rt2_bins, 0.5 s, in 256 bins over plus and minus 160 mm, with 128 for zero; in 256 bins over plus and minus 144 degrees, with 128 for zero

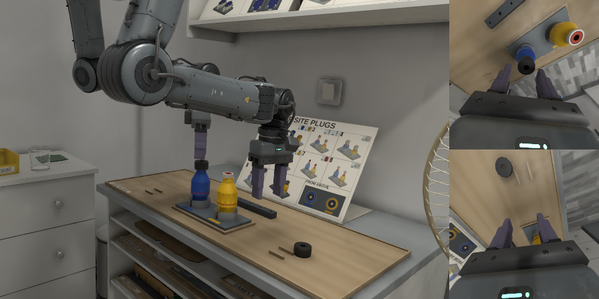R 279 -240 128, -1 0 -100, -98 20 1, 52. L 269 3 177, 0 0 -100, -67 -74 0, 52. Base. Camera -390 -792 398, 67 71 -20, 73 -68 6

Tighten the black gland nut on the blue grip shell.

0 133 57 87 128 128 158 114 128 124 105 128 128 128 223 128 128 128
